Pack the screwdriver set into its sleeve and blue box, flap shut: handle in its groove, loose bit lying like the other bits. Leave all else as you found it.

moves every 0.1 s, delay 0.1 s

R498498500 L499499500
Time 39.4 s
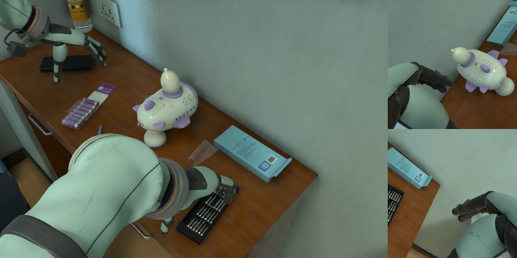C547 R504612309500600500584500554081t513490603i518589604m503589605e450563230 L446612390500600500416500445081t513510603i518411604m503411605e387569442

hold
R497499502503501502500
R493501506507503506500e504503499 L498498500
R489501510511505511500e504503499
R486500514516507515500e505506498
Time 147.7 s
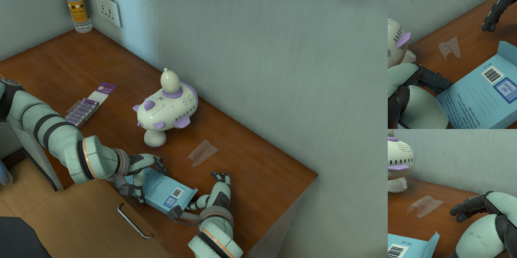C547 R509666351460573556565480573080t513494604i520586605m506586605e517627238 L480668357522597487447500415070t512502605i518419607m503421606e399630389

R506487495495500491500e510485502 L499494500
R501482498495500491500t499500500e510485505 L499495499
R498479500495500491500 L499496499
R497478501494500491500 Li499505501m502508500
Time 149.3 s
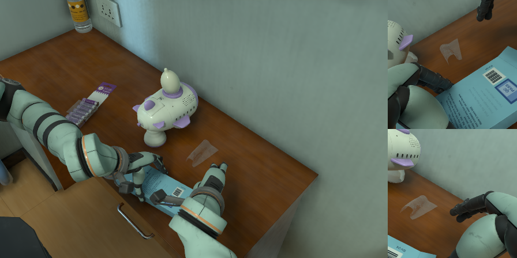C547 R509660352481588544560475576080t512493604i520586605m506586605e521620243 L480666357522597487447500415070t514502605i517419607m503421606e399630389

R497508500
R496506501
R496503502e499501505
R495500502
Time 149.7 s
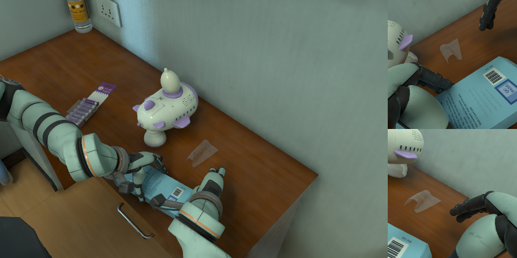C547 R508664352481588544560475576080t512493604i520586605m506586605e519622243 L480666357522597487447500415070t513502605i518419607m503421605e399630389

R496499502
R497498501
R498498500t501500500
hold
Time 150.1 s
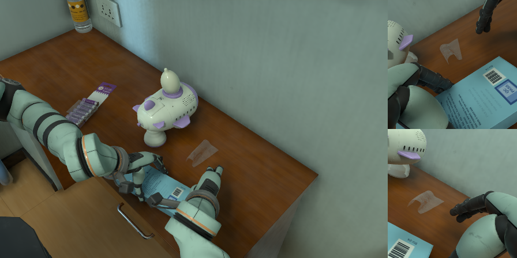C547 R507664353481588544560475576080t512493604i520586605m506586605e519623244 L480666357522597487447500415070t512502605i518419607m503421605e399630389

hold
R499500499 L500500499
R499502499 L500502499
R499503500t502500500 L499503499
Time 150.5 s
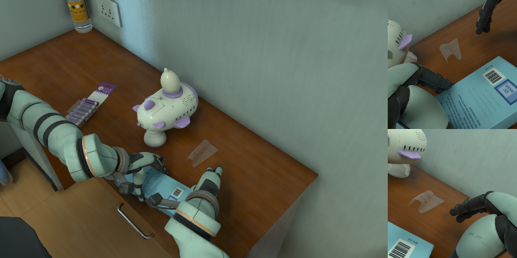C547 R506665353481588544560475576080t512493604i520586605m506586605e519623244 L480667357522597487447500415070t512502605i517419607m503421605e399630389

R499503500 L499503499t500491501i500503501m501506500
Lt500497500i500501500m500502500
Rt502501500 Lt500501500i500499500m500499500
Lt500501500i500499500m500498500
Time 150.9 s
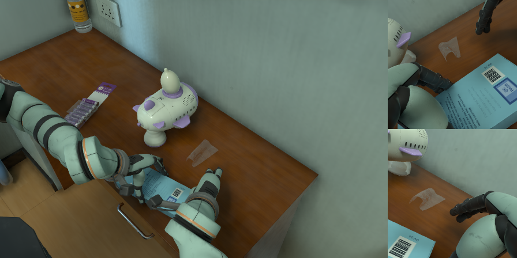C547 R506666353481588543560475576080t512493604i520586605m506586605e519624244 L480668357523597487448501415071t512503604i518419607m503421605e399631388

Lt500501501i500499500m500498500
Lt500501500m500497500
Rt502501500 L499499500t501505499i500499500m500493500
Lt501505499i500496499m500492500
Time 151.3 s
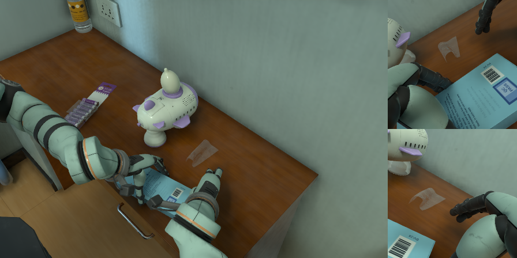C547 R506666353481588543560475576080t512493604i520586605m506586605e519624244 L480668357522597487447500415076t512506604i518417606m503418605e399631388

Rt503503500 Lt501505499i500494498
Rt502504501 Lt501502500i500493498
Li500497499
hold
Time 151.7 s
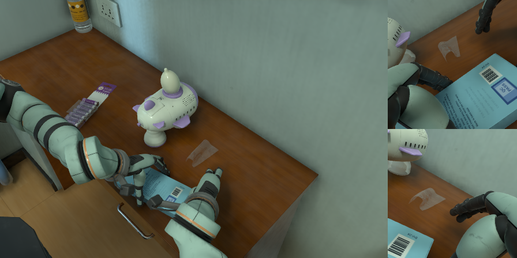C547 R506666353481588544560475576077t514496604i520586605m506586605e518624244 L480668357522597487447500415081t513511603i518411604m503411606e399631389

hold
hold
hold
Rt500501500
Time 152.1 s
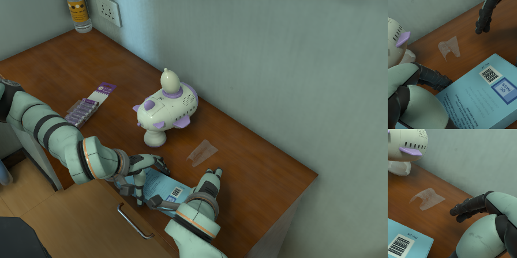C547 R506666353481588544560475576076t514497605i520586605m506586605e518624244 L480668357522597487447500415081t513511603i518411604m503411605e399631389

L499497499
L499492499
L499486500
Rt499497500 L498478500e503493505
